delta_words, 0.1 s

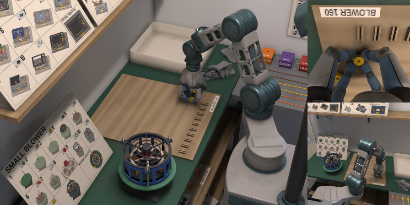R 138 1339 1623, 0 100 0, -91 0 -41, 23, tips 0 -20 157, 21 0 158, 0 21 158, -21 0 158. Base. Camera 2218, -1 64 77, 100 2 0

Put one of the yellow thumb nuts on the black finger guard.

R up 1 close 17t500506498i493500496m500490496r510500496 B500500500
